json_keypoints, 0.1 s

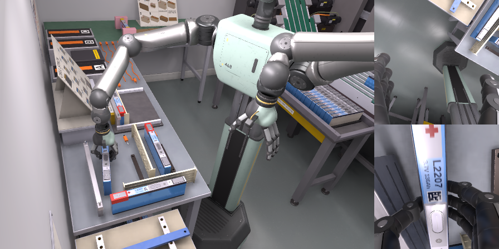R 592 -317 84, -3 1 -100, -83 56 3, 26, tips 0 -24 144, 23 20 147, 0 20 147, -23 20 147. L 425 245 466, 0 0 -100, 0 -100 0, 126, tips 0 76 145, 23 -74 147, 0 -74 147, -23 -74 147. Base. Camera 1116 483 1039, -64 -46 -62, -66 75 12
{"right": {"points": [595.0, -318.1, 204.0, 610.5, -329.2, 83.4, 572.6, -303.9, 84.8], "thumb": [0.0, -23.7, 144.3], "index": [23.0, 19.9, 146.5], "middle": [0.0, 19.7, 146.9], "ring": [-23.0, 19.6, 146.6]}, "left": {"points": [425.7, 245.2, 586.1, 425.2, 172.4, 466.0, 425.3, 318.5, 466.3], "thumb": [0.0, 75.7, 144.9], "index": [23.0, -74.1, 146.5], "middle": [0.0, -74.1, 146.5], "ring": [-23.0, -74.1, 146.5]}, "base": [0.0, 0.0, 0.000]}

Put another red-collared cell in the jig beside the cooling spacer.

{"right": {"points": [595.2, -317.3, 218.6, 605.4, -324.1, 98.2, 579.8, -307.0, 99.0], "thumb": [0.0, 9.4, 127.9], "index": [23.0, 1.6, 139.7], "middle": [0.0, -1.0, 138.8], "ring": [-23.0, 1.8, 140.0]}, "left": {"points": [423.4, 245.2, 586.7, 423.2, 172.4, 466.6, 423.3, 318.5, 466.9]}, "base": [-0.2, -0.1, 0.000]}
